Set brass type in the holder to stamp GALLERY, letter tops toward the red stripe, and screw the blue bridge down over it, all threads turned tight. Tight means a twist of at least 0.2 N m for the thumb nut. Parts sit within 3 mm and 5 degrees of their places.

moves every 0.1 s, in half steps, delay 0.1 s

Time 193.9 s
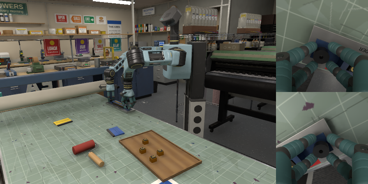C515 R440623638500600499474501596018t518483631i519517631m481517631r481483631e491531684 L479622590500600500409500542018t518518631i519484631m481484631r481516631e496530526

R504498502500360500500i500499500m500499500r500502500 L503500499500362500500i500501500m500501500
R504498502500360500500m500498500e498510499 L502498501500362500500
R503498499500360500500 L502498501500362500500
R503500499500362500500i500499500 L502498501500362500500
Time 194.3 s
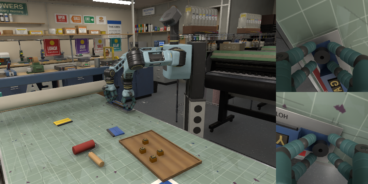C515 R440622638500600500411500545017t518483632i519517631m481517632r481483631e491533685 L479622590500600500407500462017t518516631i519483631m481483631r481517631e496531525

R503500499500362500500e500510500 L503500499500360500500e503506499
R502500501500362500500 L503500499499360502500
R502498501500360500500 L503500499499362502500
R502498501500360500500e500512500 L502498501500362500500
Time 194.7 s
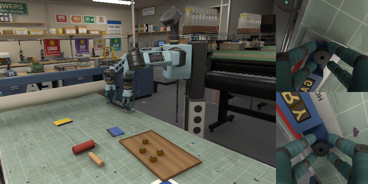C515 R440623638500600500406500465016t518483632i519516631m481517632r481484631e491534685 L479622590500600499465499406016t518516631i519484631m481484631r481517631e496533524

R503498499500362500500 L502498501502362501500
R503498499500362500500e500506500 L503500499502362501500e504512497
R503498499500362500500 L503498499500362500500
R503498499500360500500 L503500499500362500500
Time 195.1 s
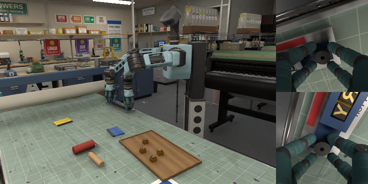C515 R440622638500600500462500408016t518483632i519516631m481517632r481484631e491536686 L479622590500600500545500411016t518516631i519484631m481484631r481517631e497535523

R502500501500360500500e500506500 L502500501500362500500e503510499
R502500501500360500500 L502500501499362502500
R502498501500362500500 L503498499499360502500
R503498499500362500500e500506500 L503498499500360500500e505514496
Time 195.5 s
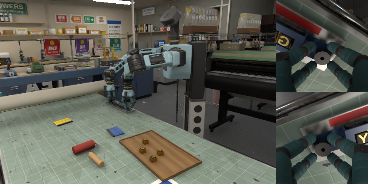C515 R440623638500600500543500410016t518483632i519516631m481517632r481484631e491537687 L479622590500600499596500472016t518516631i519484631m481484631r481517631e497537523

R504498500500362500500 L503498499502362501500
R503500499500360500500 L502498501502362501500e503508495
R502500501500360500500e501504498 L502500501499362502500
R502498501499360502500 L502500501499362502500
